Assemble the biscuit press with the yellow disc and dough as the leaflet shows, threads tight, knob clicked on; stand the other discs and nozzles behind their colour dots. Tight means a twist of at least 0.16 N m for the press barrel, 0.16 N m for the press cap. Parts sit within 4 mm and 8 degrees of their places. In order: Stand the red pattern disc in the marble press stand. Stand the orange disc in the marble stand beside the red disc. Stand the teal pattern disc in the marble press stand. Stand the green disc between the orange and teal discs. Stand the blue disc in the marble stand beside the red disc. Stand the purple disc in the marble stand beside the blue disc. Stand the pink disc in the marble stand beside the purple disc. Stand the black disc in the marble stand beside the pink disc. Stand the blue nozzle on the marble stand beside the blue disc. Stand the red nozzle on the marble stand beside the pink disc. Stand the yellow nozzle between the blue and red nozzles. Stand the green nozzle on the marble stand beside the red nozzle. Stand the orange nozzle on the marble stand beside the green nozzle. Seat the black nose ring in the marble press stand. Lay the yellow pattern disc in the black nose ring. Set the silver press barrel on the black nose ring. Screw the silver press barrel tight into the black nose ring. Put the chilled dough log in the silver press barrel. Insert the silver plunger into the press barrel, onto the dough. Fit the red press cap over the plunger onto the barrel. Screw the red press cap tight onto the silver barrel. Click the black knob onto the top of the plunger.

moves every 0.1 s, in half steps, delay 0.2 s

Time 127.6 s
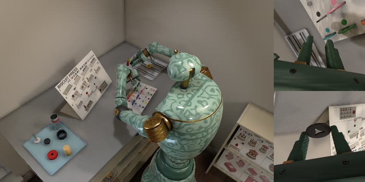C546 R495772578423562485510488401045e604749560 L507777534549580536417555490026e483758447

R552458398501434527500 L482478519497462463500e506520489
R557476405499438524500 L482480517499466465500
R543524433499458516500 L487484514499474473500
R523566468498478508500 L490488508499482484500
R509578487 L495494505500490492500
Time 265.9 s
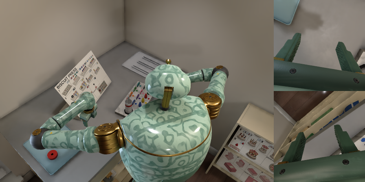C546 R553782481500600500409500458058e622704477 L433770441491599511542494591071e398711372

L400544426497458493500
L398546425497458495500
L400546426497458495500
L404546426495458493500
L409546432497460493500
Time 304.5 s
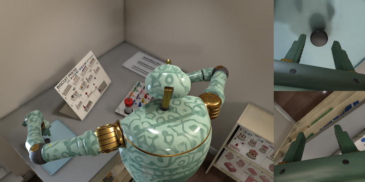C546 R553782481500600500409500458058e622704477 L366795422499600500541500591052e400719361

L502520500
hold
hold
L500498498
hold
hold
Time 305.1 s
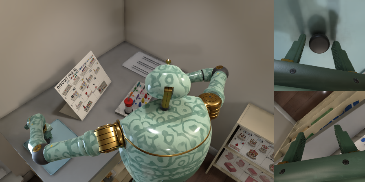C546 R553782481500600500409500458058e622704477 L366801422499600500541500591052e401722362

L500500500500500500477
hold
hold
hold
L508484502
L517462507
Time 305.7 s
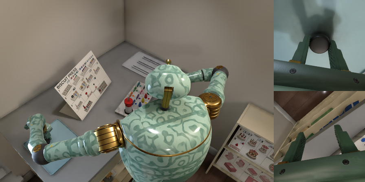C546 R553782481500600500409500458058e622704477 L366801422499600500541500591036e401722362

L543448519
L581450534
L607456545500502498500
L614460551
L616458553
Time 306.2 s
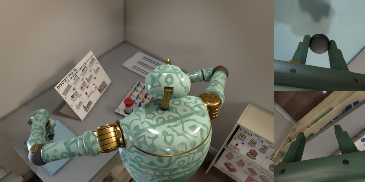C546 R553782481500600500409500458058e622704477 L373794425499600501541500591036e399718360

L616460551498502498500
L616460551
L616460551
L616458553500502500500
L614458553
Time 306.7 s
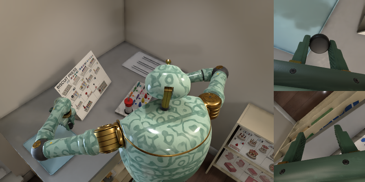C546 R553782481500600500409500458058e622704477 L405782439499600500543500590036e400720367

L616458553
L614458551500502498500
L614458551
L614460551
L616458551500502500500
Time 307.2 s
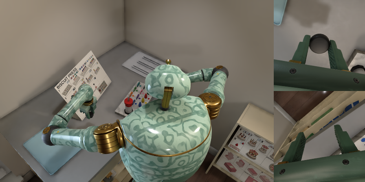C546 R553782481500600500409500458058e622704477 L436771453499600501544500590036e405723388

L613458550
L613458548e565478594
L614458551500502498500
L613460548
L611460548
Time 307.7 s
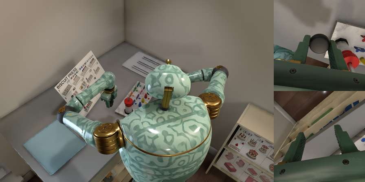C546 R553782481500600500409500458058e622704477 L466760467499600500545500589036e418718415

L596466543
L573472532
L545482519e542492524
L519492508
L504498501500502500500
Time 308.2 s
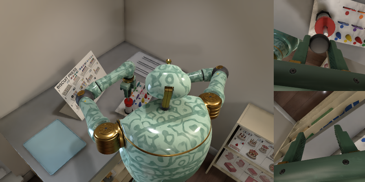C546 R553782481500600500409500458058e622704477 L492751479499600500546500589036e438709433

L498500500500502500500
hold
hold
hold
hold
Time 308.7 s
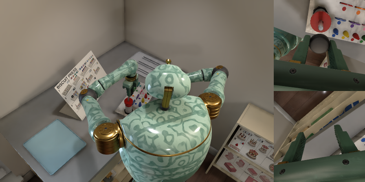C546 R553782481500600500409500458058e622704477 L494750480500600500546500589036e441709434

L498500498
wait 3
L496502501496500491500
L491504504490500480500
L486508508485500473500
L484508509484500468500
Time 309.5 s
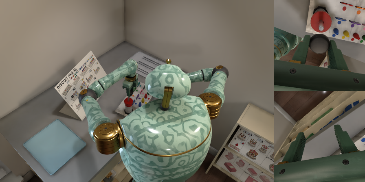C546 R553782481500600500409500459058e622704477 L494751480502600499546500589036e440710433

L484508509482500466500
L484508507482500466500
L489514506487500473500
L493518503491498482500
L498518502
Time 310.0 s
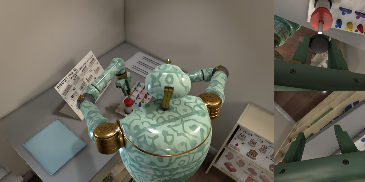C546 R553782481500600500409500458058e622704477 L490753482527595485547500588036e438716430

L500514500
L502506498
L505502497
L507500495
L507500493502502502500
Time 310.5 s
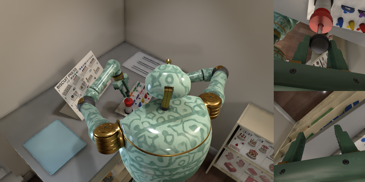C546 R553782481500600500409500458058e622704477 L489757483537591481546500589036e438719429

L507500495508502514500
L505500497513500525500
L505500497516500532500
L503500496518500534500
L502502498516500532500
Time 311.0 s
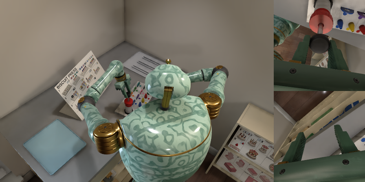C546 R553782481500600500409500458058e622704477 L491757482528595485546500589036e438719430

L500504500515500527500
L498504500510500520500
L498504500508500514500e507502503
hold
hold
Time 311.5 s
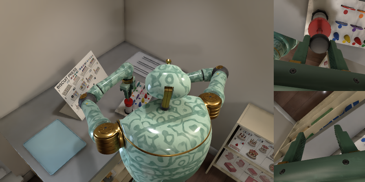C546 R553782481500600500409500458058e622704477 L491758482502600499546500589036e440715432

hold
L500502498
L500510498
L500516500
L500518500
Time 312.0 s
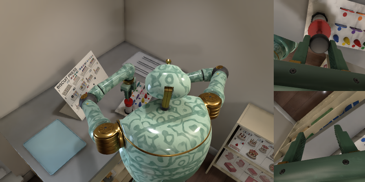C546 R553782481500600500409500458058e622704477 L491759482500600500546500589036e440716432

L500518498
L498518498
L498520500
L498520500
hold
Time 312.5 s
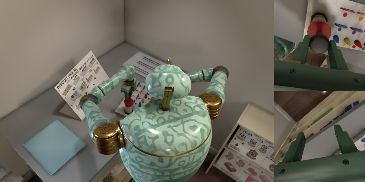C546 R553782481500600500409500458058e622704477 L491761482500600501546499589036e441717431

hold
hold
L498504500500500500520
L498504498
L498484500
L499456496
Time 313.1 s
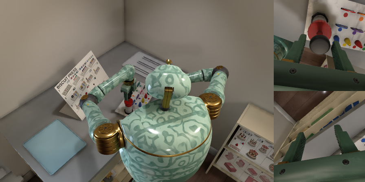C546 R553782481500600500409500458058e622704477 L491761482500600500546500589056e441717432

L500430492513500498500
L498418487523500496500
L498416481534500494500
L496422479540500493500e456486475
L498440481534500494500e466498477
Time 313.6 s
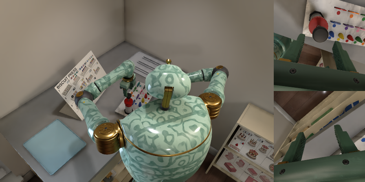C546 R553782481500600500409500458058e622704477 L491746480501599512546489588056e436710431

L498460487523500496500
L499480494513500498500
L500492498
hold
hold
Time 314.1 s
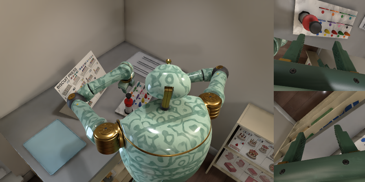C546 R553782481500600500409500458058e622704477 L490735477505594534545468583056e428708426

hold
hold
hold
hold
hold
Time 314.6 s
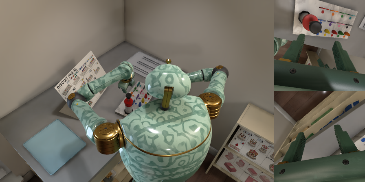C546 R553782481500600500409500458058e622704477 L490735477505594534545468583056e428708426

hold
hold
hold
hold
hold
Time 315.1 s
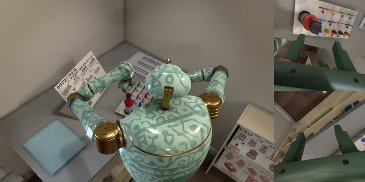C546 R553782481500600500409500458058e622704477 L490735477505594534545468583056e428708426

done
